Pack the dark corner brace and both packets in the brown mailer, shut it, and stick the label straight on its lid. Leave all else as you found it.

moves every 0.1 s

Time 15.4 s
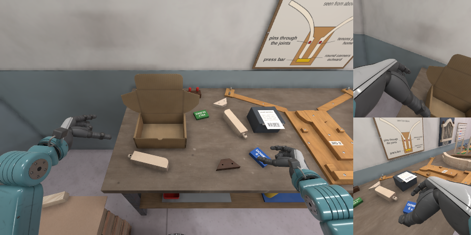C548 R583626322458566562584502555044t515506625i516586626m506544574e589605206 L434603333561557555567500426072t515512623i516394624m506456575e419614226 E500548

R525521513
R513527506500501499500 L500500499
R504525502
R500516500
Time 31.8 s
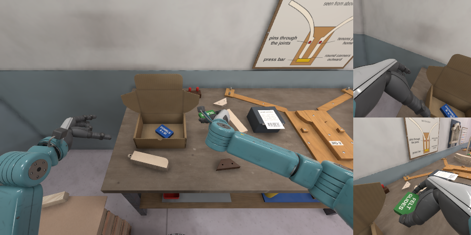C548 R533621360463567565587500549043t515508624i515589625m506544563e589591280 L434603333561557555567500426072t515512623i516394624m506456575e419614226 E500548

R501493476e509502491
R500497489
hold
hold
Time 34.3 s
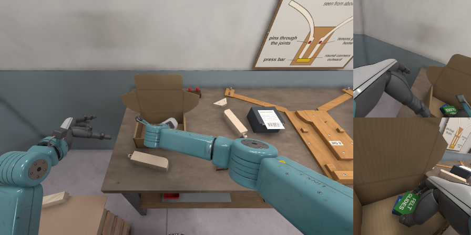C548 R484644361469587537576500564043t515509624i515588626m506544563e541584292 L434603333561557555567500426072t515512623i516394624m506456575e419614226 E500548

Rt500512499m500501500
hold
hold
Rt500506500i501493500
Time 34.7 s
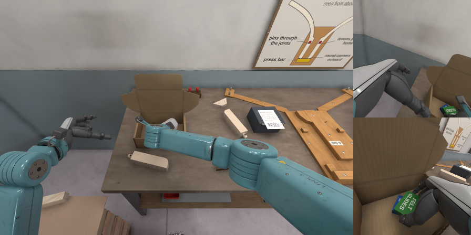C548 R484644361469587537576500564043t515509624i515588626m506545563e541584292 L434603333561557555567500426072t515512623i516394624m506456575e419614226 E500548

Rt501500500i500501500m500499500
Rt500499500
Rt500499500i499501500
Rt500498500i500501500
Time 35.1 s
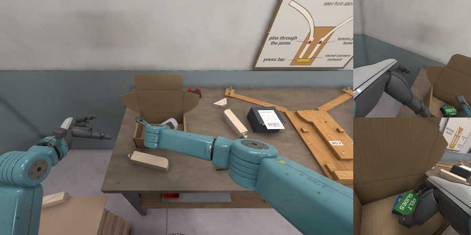C548 R484644361469587537576500564046t515506624i515591625m506544563e541584292 L434603333561557555567500426072t515512623i516394624m506456575e419614226 E500548

Rt500498500i500502500
Rt500491500i500507500m500500504
Rt500492500i500506500m500500506
Ri500502500m500500506
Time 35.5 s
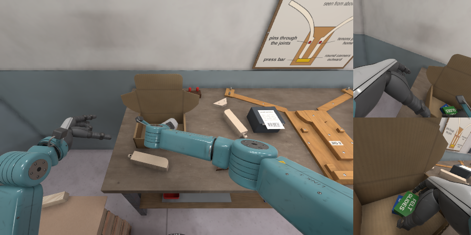C548 R484644361469587537576500564057t515499624i515597625m506544568e541584292 L434603333561557555567500426072t515512623i516394624m506456575e419614226 E500548

Rm500500506
R500499500m500500505
Rm500500504
R500494501
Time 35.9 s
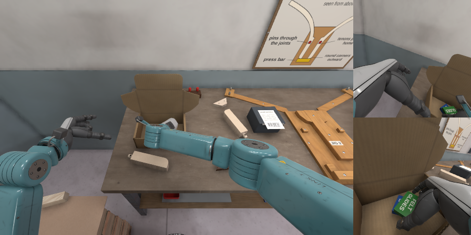C548 R484643361469588537576500564057t515498624i515596626m506544574e541584292 L434603333561557555567500426072t515512623i516394624m506456575e419614226 E500548

R500486501
R500475500
R500463500e511486512
R507460496500498500500e523483515
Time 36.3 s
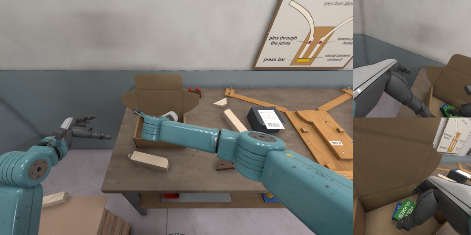C548 R484631361469587537576500565057t515498624i515596626m506544574e545581295 L434603333561557555567500426072t515512623i516394624m506456575e419614226 E500548

R520465489500494501500e542489513
R534477482501490502500e559497505
R543490478501487503500e569501496
R547499475501486503500e571501489
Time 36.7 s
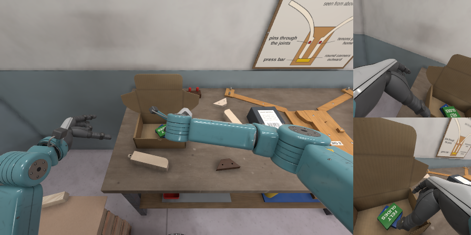C548 R499623353460586533565501576057t515498624i515596626m506544574e567579298 L434603333561557555567500426072t515512623i516394624m506456575e419614226 E500548

R548502474501486502500e570498482
R547502474501486502500e568494476
R547502474501485503500e566489471
R547502474501485503500e563485466
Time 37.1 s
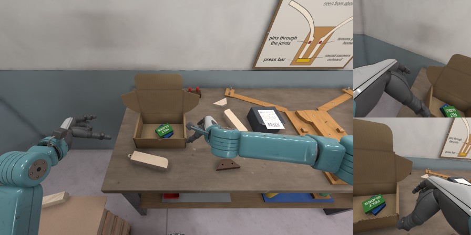C548 R519623341451583526548501588057t515498624i515596626m506544574e596576288 L434603333561557555567500426072t515512623i516394624m506456575e419614226 E500548

R547501475501486503500e558481461
R547501475501486503500e553477456
R547501474501486503500e548473453
R547502475501486503500
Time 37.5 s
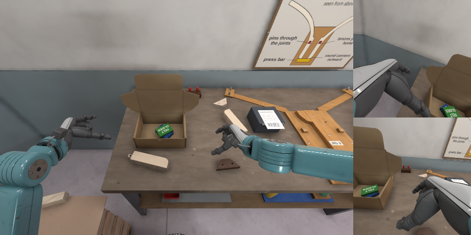C548 R538623330444581517529501596057t515498624i515596626m506544574e619567270 L434603333561557555567500426072t515512623i516394624m506456575e419614226 E500548

R546504476501486502500
R540511479501488502500
R530523484501491502500
R518530490500494502500
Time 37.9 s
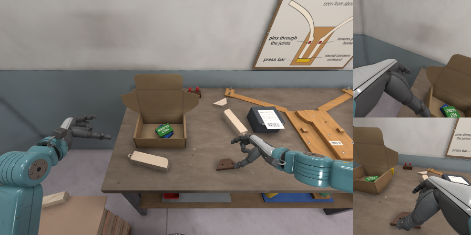C548 R553630322439579509514500599057t515498624i515596626m506544574e629559254 L434603333561557555567500426072t515512623i516394624m506456575e419614226 E500548

R508529495
R502521499
R499510500
hold
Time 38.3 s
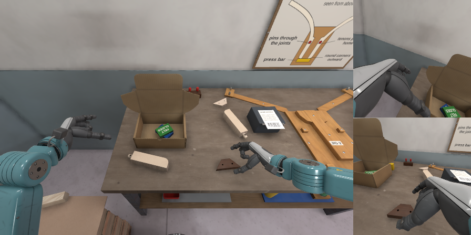C548 R554637321439579507512500599057t515498624i515596626m506544574e628563253 L434603333561557555567500426072t515512623i516394624m506456575e419614226 E500548

hold
R500500500
R498505501t500507500i500495500
R494514501t500512500i500490500
R492520501t500511500i500489500
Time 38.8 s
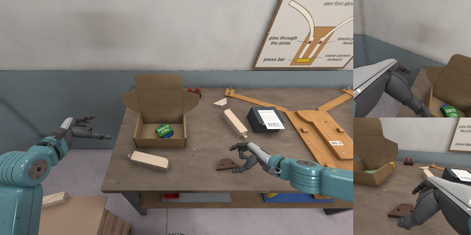C548 R553640321439579507512500599049t515504624i515590626m506544574e627565254 L434603333561557555567500426072t515512623i516394624m506456575e419614226 E500548

R494520501t500505500i500496500
R496518501t500500501i500501500
R497517500t500504500i500497500
R498512500t500502500i500499500
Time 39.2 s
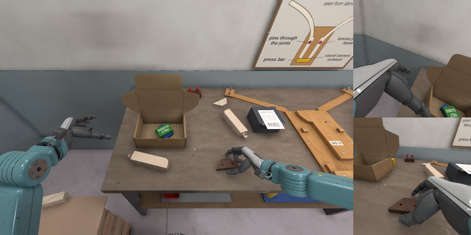C548 R551648321439579507512500599041t515509625i515586626m506544574e624571255 L434603333561557555567500426072t515512623i516394624m506456575e419614226 E500548

R500505500t500501500i500498500e498501503
Rt500506500i501493500m500500498
Rt500501500i500498500m500499500
Rt501507499i501494499m500500499
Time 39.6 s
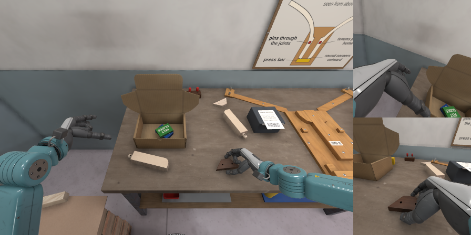C548 R551649321439579507512500599033t515514625i515580626m506544573e624572255 L434603333561557555567500426072t515512623i516394624m506456575e419614226 E500548

R500500500t500502500i500497500m500500501
Rt500503500i500495500
Rt500503500i500495500
Rt500504500i500495500
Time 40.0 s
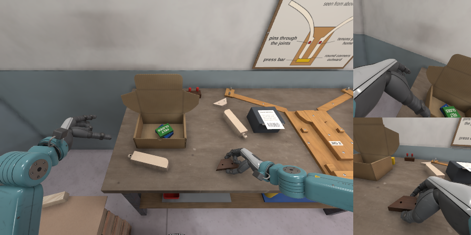C548 R551649321439579508512500599028t515517624i515575625m506543574e624572255 L434603333561557555567500426072t515512623i516394624m506456575e419614226 E500548

Rt500504500i500495500
Rt500504500i500495500
Ri500496499
Rt501511498i501489498m500500498
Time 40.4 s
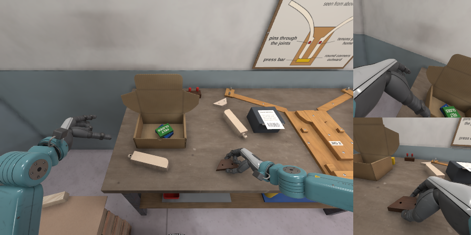C548 R551649321439579507512500599024t515519625i515572626m506543574e624572255 L434603333561557555567500426072t515512623i516394624m506456575e419614226 E500548

Rt501519495i502482495m500500497
Rt501521495i502481495m500500497
Rt501522495i502479494m500500497
Rt501521495i503479494m500500497
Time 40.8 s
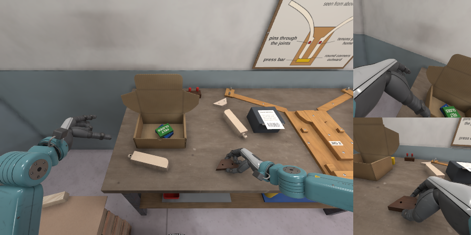C548 R551649321439579508512500599021t515521624i515571625m506544570e624572255 L434603333561557555567500426072t515512623i516394624m506456575e419614226 E500548

Rm500500497
Rm500500497
R500495500
R500487500m500500497
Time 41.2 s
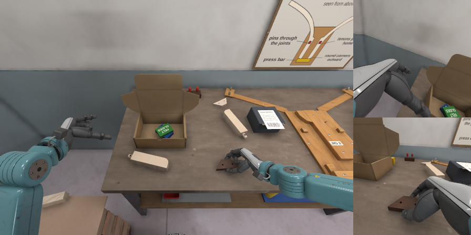C548 R551648321439579508512500599021t515521624i516571625m506544567e624571255 L434603333561557555567500426072t515512623i516394624m506456575e419614226 E500548

R499477501
R496469501
R490462504m500501498
R484459506
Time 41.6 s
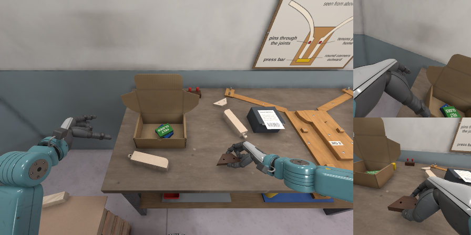C548 R549636322439579508513500599022t515521624i516571625m506544564e626564256 L434603333561557555567500426072t515512623i516394624m506456575e419614226 E500548

R481462507
R482469507
R487480505
R494491502
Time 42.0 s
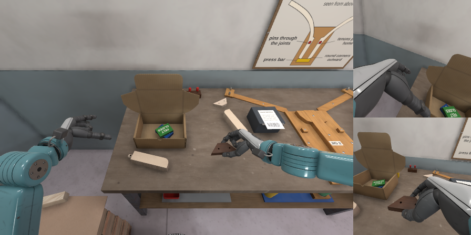C548 R542623325439579507512500599022t515521624i516571625m506545563e626561260 L434603333561557555567500426072t515512623i516394624m506456575e419614226 E500548

hold
hold
hold
R489499507500502500500e494503512
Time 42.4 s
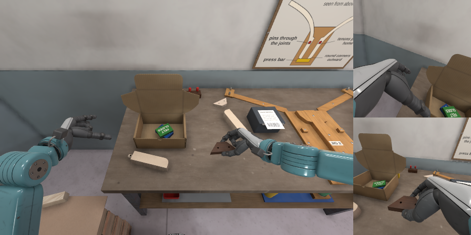C548 R541622325439579508513500599022t515521624i516571625m506545563e626561261 L434603333561557555567500426072t515512623i516394624m506456575e419614226 E500548

R477497514500504500500e486510524
R465496520500507500500e477517533
R459496524500509500500e468521538
R455496525501509500500e462521539
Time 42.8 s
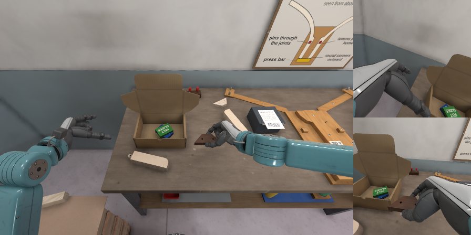C548 R526621334440579514523500597022t515521624i516571625m506545563e617567273 L434603333561558555567500426072t515512623i516394624m506456575e419614226 E500548

R455496525501509500500e458519537
R455496525500509500500e454517535
R455496525500510500500e451514531
R455496525500510500500e448512528
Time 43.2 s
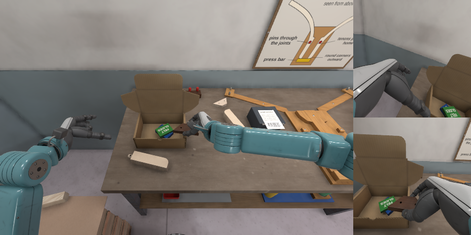C548 R507619346442579522536500593022t515521624i516571625m506545563e598574288 L434603333561558555567500426072t515512623i516394624m506456575e419614226 E500548

R455495525501509500500e447509524 L500500500
R455497525501509500500e445506521
R457500526500509499500e444503516
R466512523498507497500e450503510
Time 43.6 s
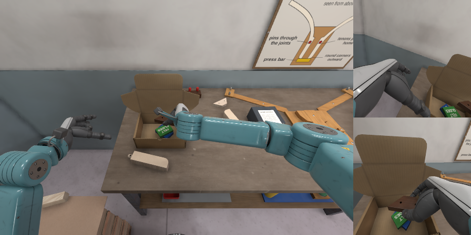C548 R488619357446579529548500588022t515521624i516571625m506545563e574576297 L434603333561558555567500426072t515512623i516394624m506456575e419614226 E500548

R478525520497504494500e459504504
R490535513498502495500e472508499
R497538506499500497500
R501534502
